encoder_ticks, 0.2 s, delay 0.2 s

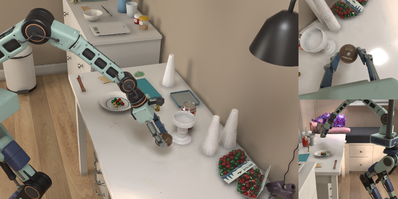R joints -20 49 8 83 -24 17 23, 695 292 95, 50 19 -84, 36 -93 0, 67. Torso joints 268. Camera 1040 -737 995, -31 77 -56, 91 41 6
1826,2601,2135,2994,1772,2244,2313,67,268

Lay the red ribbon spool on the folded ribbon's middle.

1627,2503,1986,3172,1777,2177,2472,62,268
